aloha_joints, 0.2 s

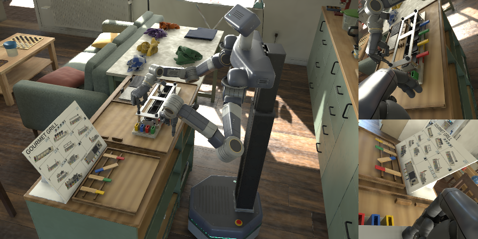R joints 21 54 -58 82 55 -61 -7, 572 21 141, 11 20 -97, 64 74 22, 0, tips 21 44 80, 17 47 124, 6 44 74, -10 40 67, -22 38 60. L joints 82 70 -61 103 108 -101 -51, 359 308 232, 0 0 -100, -26 97 0, 66, tips 15 -6 125, 24 -88 126, 6 -87 125, -10 -40 66, -21 -39 59. Torso joints 608. Base. Camera 260 1539 1154, 4 -82 -58, -100 -7 3
[1.428, 1.221, -1.059, 1.790, 1.878, -1.768, -0.892, 0.69, 0.015, -0.006, 0.125, 0.024, -0.088, 0.126, 0.006, -0.087, 0.125, -0.010, -0.040, 0.066, -0.021, -0.039, 0.059, 0.366, 0.934, -1.012, 1.428, 0.958, -1.059, -0.122, 0.00, 0.021, 0.044, 0.080, 0.017, 0.047, 0.124, 0.006, 0.044, 0.074, -0.010, 0.040, 0.067, -0.022, 0.038, 0.060, 0.608, 0.000, 0.000, 0.000]

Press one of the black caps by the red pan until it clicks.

[1.419, 1.227, -1.058, 1.780, 1.879, -1.768, -0.890, 0.69, 0.015, -0.005, 0.125, 0.024, -0.088, 0.126, 0.006, -0.087, 0.125, -0.010, -0.040, 0.066, -0.021, -0.039, 0.059, 0.362, 0.914, -1.031, 1.385, 0.955, -1.054, -0.151, 0.00, 0.021, 0.044, 0.080, 0.017, 0.048, 0.124, 0.006, 0.044, 0.074, -0.010, 0.040, 0.067, -0.022, 0.038, 0.060, 0.607, 0.000, 0.000, 0.000]
